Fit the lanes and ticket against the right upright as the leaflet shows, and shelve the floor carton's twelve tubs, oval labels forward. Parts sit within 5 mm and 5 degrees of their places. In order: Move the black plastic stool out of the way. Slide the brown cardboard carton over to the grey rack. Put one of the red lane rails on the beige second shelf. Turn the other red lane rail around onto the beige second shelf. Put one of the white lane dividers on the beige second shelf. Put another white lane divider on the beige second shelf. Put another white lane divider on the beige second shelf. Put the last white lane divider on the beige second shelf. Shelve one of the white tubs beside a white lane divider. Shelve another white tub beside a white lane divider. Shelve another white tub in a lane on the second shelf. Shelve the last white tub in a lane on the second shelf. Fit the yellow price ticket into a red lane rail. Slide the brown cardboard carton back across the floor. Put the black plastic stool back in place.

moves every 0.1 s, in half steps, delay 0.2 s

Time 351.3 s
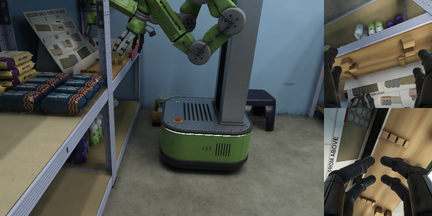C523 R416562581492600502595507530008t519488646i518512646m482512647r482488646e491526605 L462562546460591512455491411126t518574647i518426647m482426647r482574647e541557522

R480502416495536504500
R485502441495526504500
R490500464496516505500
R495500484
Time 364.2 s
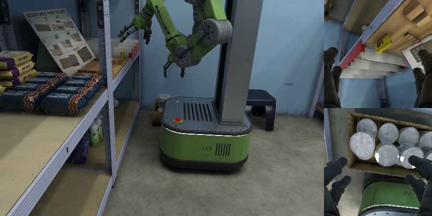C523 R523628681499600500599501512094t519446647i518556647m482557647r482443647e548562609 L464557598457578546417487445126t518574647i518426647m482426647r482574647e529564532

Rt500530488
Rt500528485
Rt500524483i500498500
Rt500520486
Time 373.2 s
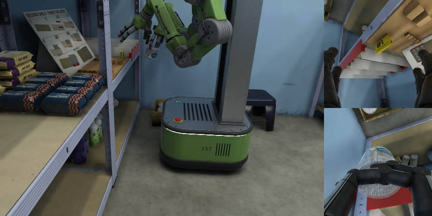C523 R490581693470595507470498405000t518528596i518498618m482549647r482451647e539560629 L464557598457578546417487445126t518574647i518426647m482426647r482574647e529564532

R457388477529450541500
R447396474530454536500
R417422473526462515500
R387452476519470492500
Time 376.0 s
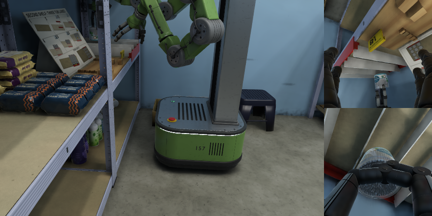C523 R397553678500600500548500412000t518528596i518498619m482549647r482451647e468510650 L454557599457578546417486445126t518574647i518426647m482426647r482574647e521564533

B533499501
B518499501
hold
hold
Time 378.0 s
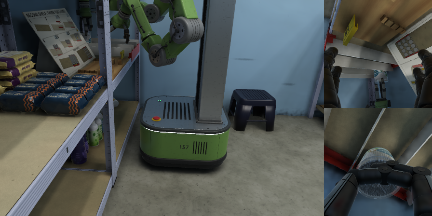C523 R381563678500600500550500414000t518528596i518498618m482549647r482451647e450517650 L437557600457578546417487445126t518574647i518426647m482426647r482574647e502564534

R496514499
R496510499
R498510499
R501508498
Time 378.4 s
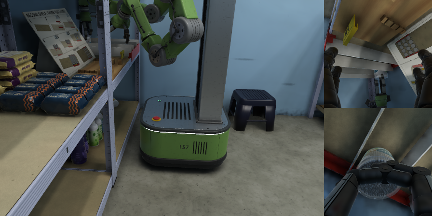C523 R380568678500600500550500414000t518528596i518498619m482549647r482451647e450521651 L437557600457578546417487445126t518574647i518426647m482426647r482574647e502564534

R501506498
R501500498
hold
hold
Rt500501509i500492490m500506500r500496500
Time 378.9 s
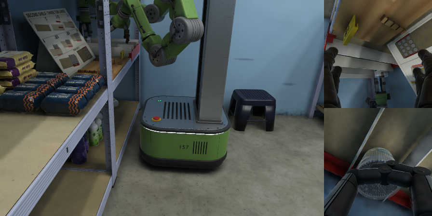C523 R380569678500600500550500414000t518528596i518498618m482549647r482451647e450523651 L437557600457578546417487445126t518574647i518426647m482426647r482574647e502564534

Rt500501508i500491491m500510500r500493500
Rt500501507m500512499r500491500
R501500498m500507499
Rt500501508i500492491m500499500r500499500
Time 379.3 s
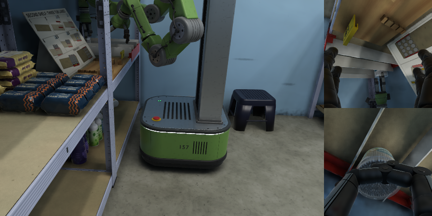C523 R380570678500600500550500414000t518528596i518498618m482552647r482448647e450523651 L437557600457578546417487445126t518574647i518426647m482426647r482574647e502564534

Rt500501509i500492491m500496500r500503500
Rm500496500
Rt500501507m500497500
Rt500500505i500491491
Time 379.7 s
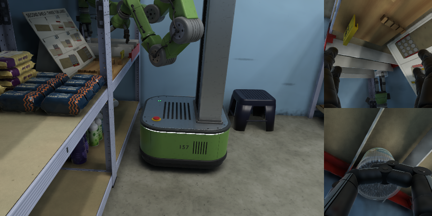C523 R380570678500600500550500414000t518528596i518498618m482557647r482443647e450523650 L437557600457578546417487445126t518574647i518426647m482426647r482574647e502564534

Rt500499503i500491491
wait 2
R506466499t500500504i500491491
R514440501502504501500i500491491
R542452508504518508500t500501505i500491491
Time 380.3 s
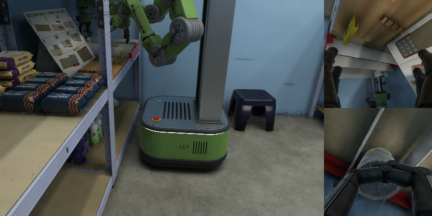C523 R380570678500600500550500414000t518528596i518498620m482554647r482445647e450523650 L437557600457578546417487445126t518574647i518426647m482426647r482574647e502564534

R574484512507532513500t500501506i500491491
R599500519508544519500t500501505
R612500522507550523500t500501504
R626500524504554524500t500500503i500491491
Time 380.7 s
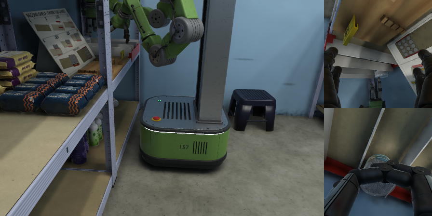C523 R390562681492600505536507407000t518527596i518498620m482554647r482445647e458525649 L437557600457578546417487445126t518574647i518426647m482426647r482574647e502564534

R634500526502558527500
R642502527501560531500e625566463
R642502527497558533500t500501504
R642500527494558533500t500502505i500491491
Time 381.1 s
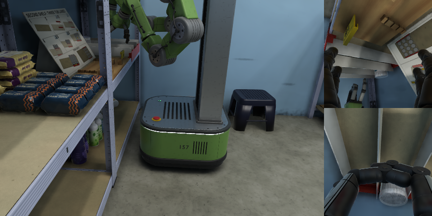C523 R416561687474595515494513401000t518527596i518497620m482554647r482445647e483543644 L437557600457578546417487445126t518574647i518426647m482426647r482574647e502564534

R642502527492558537500
R642504527490556538500t500501504
R642504527486554540500t500501503i500491491
R638512521482552536500
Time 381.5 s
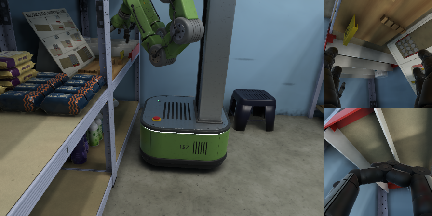C523 R446561693457586525452501412000t518527596i518498621m482554647r482445647e506557635 L437557600457578546417487445126t518574647i518426647m482426647r482574647e502564534

R634528513478552528500
R617556500476550512500
R595586483471546492500t500501505i500491491
R577606469469542478500
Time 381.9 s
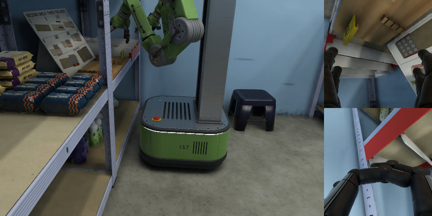C523 R474565697447579533425476438000t518527596i518497620m482554647r482445647e517567623 L437557600457578546417487445126t518574647i518426647m482426647r482574647e502564534

R567614463469540471500t500501504
R564618461472542468500
R564618461473544469500t500501503
R565618462477544474500
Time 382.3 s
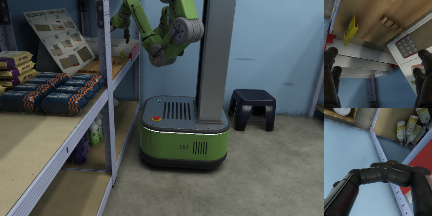C523 R490588691469591527408478469000t518527596i518498621m482554647r482445647e518568609 L437557600457578546417487445126t518574647i518426647m482426647r482574647e502564534

R565616462479544478500
R565616462481548485500
R567616463483550492500
R568616464485550496500
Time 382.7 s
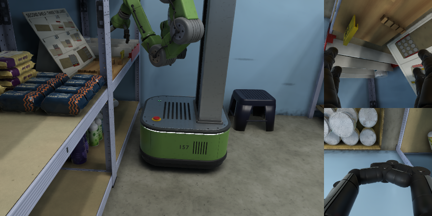C523 R505613683493598517400492503000t518527596i518498621m482554647r482445647e520570600 L437557600457578546417487445126t518574647i518426647m482426647r482574647e502564534

R568614464486550499500
R564606466487548500500
R558594471487544500500
R546574477491536498500
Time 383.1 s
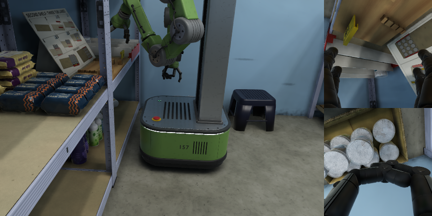C523 R520638675499600506408497539000t518527596i518498621m482554647r482445647e515572595 L437557600457578546417487445126t518574647i518426647m482426647r482574647e502564534

R529550485496524499500
R517526491498512499500
hold
R501502498500502500500
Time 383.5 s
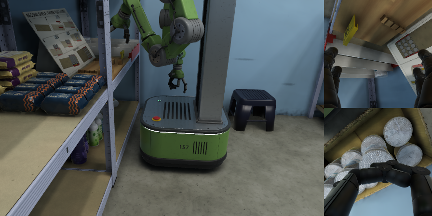C523 R528652671500600501420499559000t518527596i518498621m482554647r482445647e510575597 L437557600457578546417487445126t518574647i518426647m482426647r482574647e502564534

R500500500
hold
R500508500
R498520499
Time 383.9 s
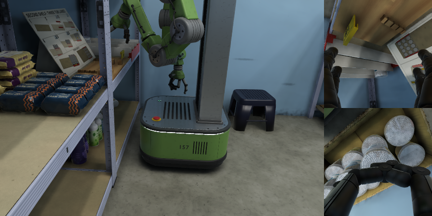C523 R528652671500600500420500560000t518527596i518498621m482554647r482445647e510575598 L437557600457578546417487445126t518574647i518426647m482426647r482574647e502564534

R497528498498500499500
R498530499
R498534499
R498538499
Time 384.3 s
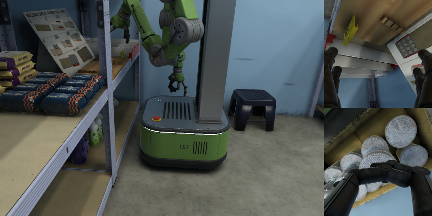C523 R528657671501600500420501561000t518527596i518498621m482554647r482445647e510575598 L437557600457578546417487445126t518574647i518426647m482426647r482574647e502564534

R500534500
R500528500
R500518500
R500510500
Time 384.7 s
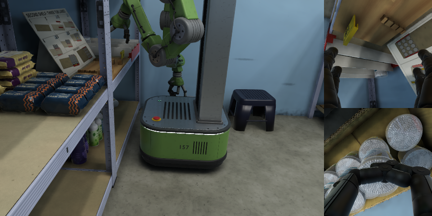C523 R528665670500600499420501560000t518527596i518498621m482554647r482445647e511576600 L437557600457578546417487445126t518574647i518426647m482426647r482574647e502564534

hold
hold
Rm500498500
Rm500483500r500517500
hold
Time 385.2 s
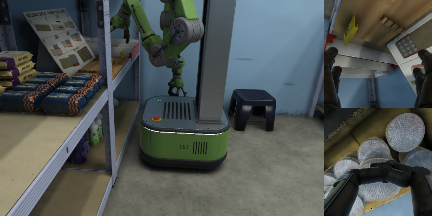C523 R528667671501600500420501560000t518527596i518498621m482554647r482445647e511577601 L437557600457578546417487445126t518574647i518426647m482426647r482574647e502564534

Rm500483500r500517500
Rm500483499r500517499
hold
Rr500517500
Rt500501504
hold
Rt500502505i500491491
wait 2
R500460500
R500418500
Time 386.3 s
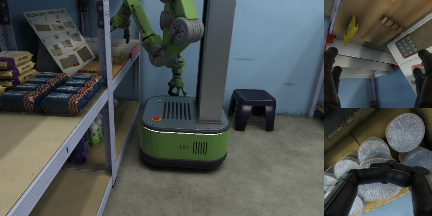C523 R528667671501600500420501560000t518527596i518497619m482548647r482450647e511577601 L437557600457578546417487445126t518574647i518426647m482426647r482574647e502564534

R500384503500498500500
R495370506500494500500
R472374523503482500500
R445386541505466496500
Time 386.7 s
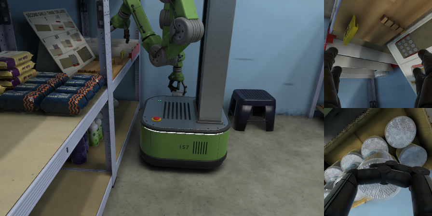C523 R528652671501600500420500560000t518527596i518496618m482548647r482450647e510575597 L437557600457578546417487445126t518574647i518426647m482426647r482574647e502564534

R427398555506452495500
R418404560508448493500
R416402556510448497500
R418398550510448503500
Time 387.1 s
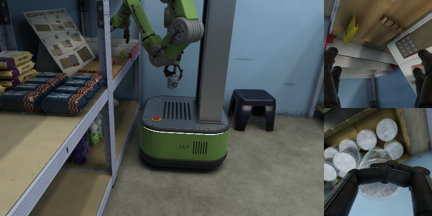C523 R518628678503600504409501541000t518527596i518497619m482548647r482450647e517573599 L437557600457578546417487445126t518574647i518426647m482426647r482574647e502564534

R424390539514452511500e502478547 Le500502500
R429384529518456519500
R438378515520462526500
R444376504524466531500
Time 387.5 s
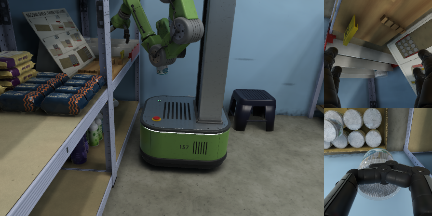C523 R501607689499599513400498505000t518527596i518496618m482548647r482450647e520570610 L437557600457578546417487445126t518574647i518426647m482426647r482574647e502564535

R448372498527468537500
R451372495529470538500
R451374495529472538500
R447378497530474536500
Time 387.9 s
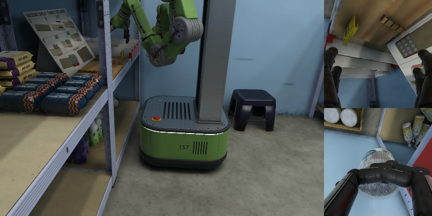C523 R487580691473593527405479477000t518527596i518497619m482548647r482450647e519567613 L437557600457578546417487445126t518574647i518426647m482426647r482574647e502564535

R431390497528476527500
R410408501520476513500
R387446508508480493500
R371480516497484478500
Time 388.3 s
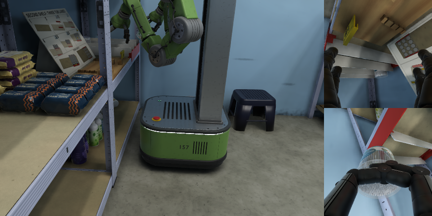C523 R474555690447576537418465454000t518527596i518496618m482548647r482450647e517567620 L437557600457578546417487445126t518574647i518426647m482426647r482574647e502564535

R365496517492486471500
R369500515489488471500
R372502514489488471500
R371502516491488470500
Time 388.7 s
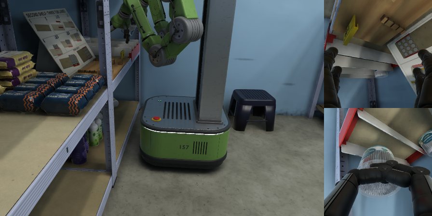C523 R448548693453583530422476443000t518527596i518497619m482548647r482450647e507556636 L437557600457578546417486445126t518574647i518426647m482426647r482574647e502564535

R369504515489486471500
R372502514488486473500
R381502513488488476500
R393502513490488477500
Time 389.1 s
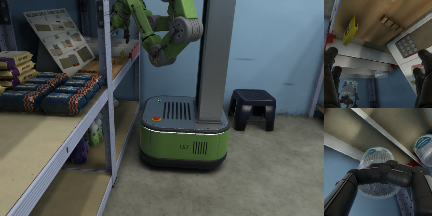C523 R421550695472594518423489437000t518527596i518497619m482548647r482450647e486540648 L437557600457578546418486445126t518574647i518426647m482426647r482574647e502564535

R405502512490490480500
R410500511491490483500
R417500509491490485500
R435500508493492489500
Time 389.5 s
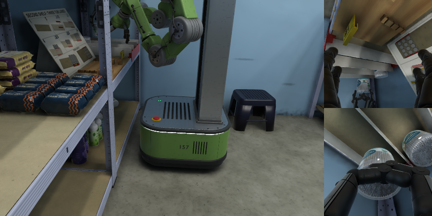C523 R398551698490599506427497431000t518527596i518497619m482548647r482450647e463523657 L437557600457578546418486445126t518574647i518426647m482426647r482574647e502564534

R458500505496496495500
R479498504500498497500
R493498502
R500498500
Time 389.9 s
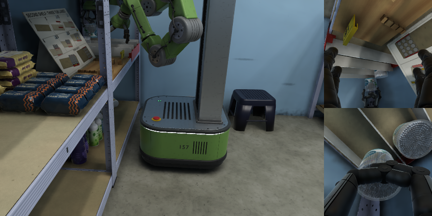C523 R384552699500600499431499427000t518527596i518497619m482548647r482450647e448510663 L437557600457578546417486445126t518574647i518426647m482426647r482574647e502564534

hold
R501496498500500503500
hold
hold
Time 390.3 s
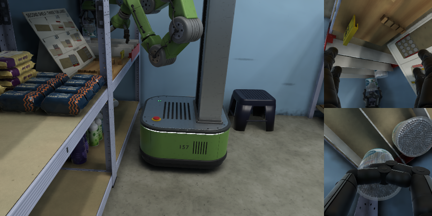C523 R382552699500600500432500427000t518527596i518496618m482548647r482450647e447509663 L437557600457578546417487445126t518574647i518426647m482426647r482574647e502564534

hold
R502518497505500504500
R502538494509500507500
R502550494
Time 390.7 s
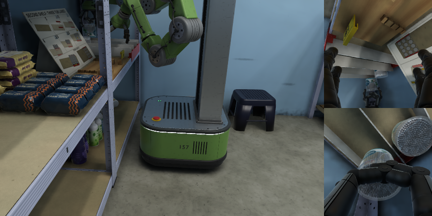C523 R382552699499600499432499427000t518527596i518497619m482548647r482450647e448510663 L437557600457578546417487445126t518574647i518426647m482426647r482574647e502564534

R501548496
R501542498
R498534499
R496520499
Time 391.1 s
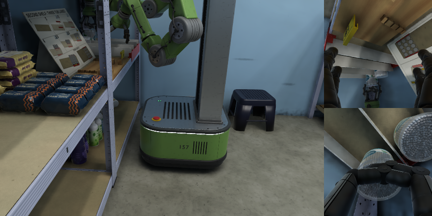C523 R382562699496600503432500427000t518527596i518496618m482548647r482450647e450520661 L437557600457578546417487445126t518574647i518426647m482426647r482574647e502564535

R496512499
R496508499
R498510499
R501510498
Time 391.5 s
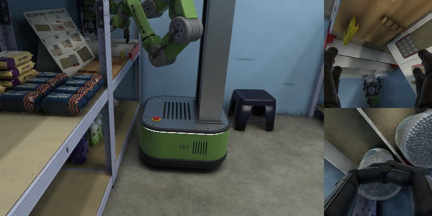C523 R381568699497600503432500427000t518527596i518497619m482548647r482450647e449523661 L437557600457578546417487445126t518574647i518426647m482426647r482574647e502564534

R501506498
hold
hold
hold
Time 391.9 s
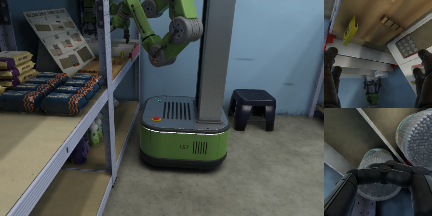C523 R381570699496600504432500427000t518527596i518496618m482548647r482450647e449524661 L437557600457578546417487445126t518574647i518426647m482426647r482574647e502564534

Rt500502508i500492490m500506500r500496500
Rt500502506i500491491m500510500r500493500
Rt500501505m500512499r500490499
Ri500491490m500507499r500493499
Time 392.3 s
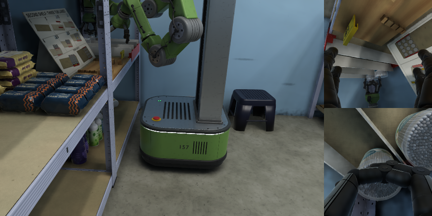C523 R381570699496600504432500427000t518527596i518497619m482550647r482449647e449524661 L437557600457578546417487445126t518574647i518426647m482426647r482574647e502564534

Rt500501506m500499500r500500499
Rt500502507r500504500
Rm500496501
Rt500501505m500497500
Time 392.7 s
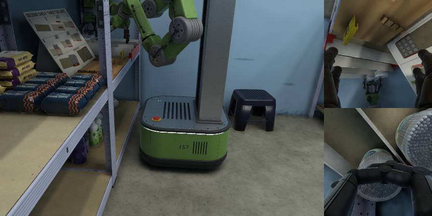C523 R381570699496600503432500427000t518527596i518497618m482558646r482442647e449525661 L437557600457578546417487445126t518574647i518426647m482426647r482574647e502564535

Rt500500503i500491491
hold
Rt500500503
hold
Rt500501504i500491491
Rt500501505i500491491
hold
R502498497t500501504
Rt500501503
hold
